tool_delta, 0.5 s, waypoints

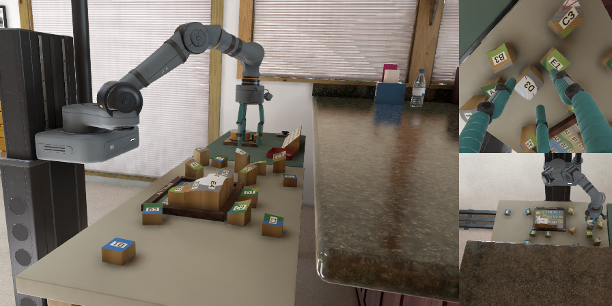R 73 243 1239, -1 100 -1, 98 0 -20, 66. Base. Camera 361, 1 23 97, 100 -4 0

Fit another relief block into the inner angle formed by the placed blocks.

R500501541499501500500
